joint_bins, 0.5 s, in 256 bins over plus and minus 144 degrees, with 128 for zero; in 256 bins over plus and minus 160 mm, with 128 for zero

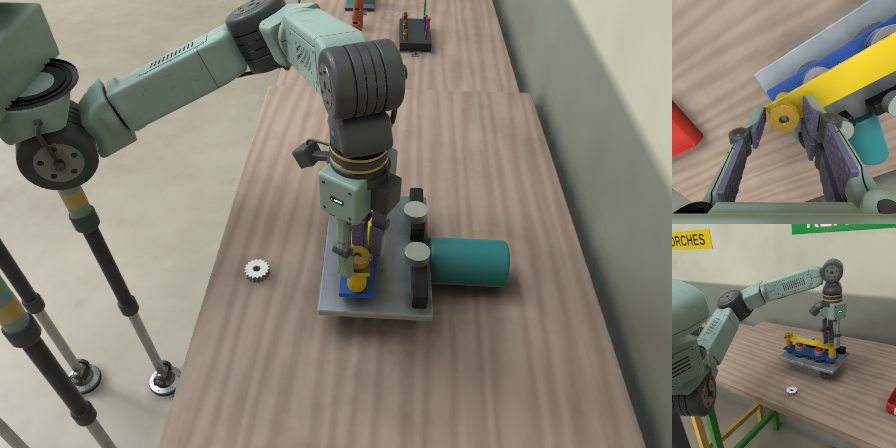R joints -28 108 73 92 71 105 142, 695 -180 152, 0 0 -100, 52 86 0, 40. Torso joints 602. Base. Camera 708 -646 670, -6 70 -71, 100 7 -1

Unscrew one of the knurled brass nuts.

128 128 128 128 128 128 129 61 128 128 128 128
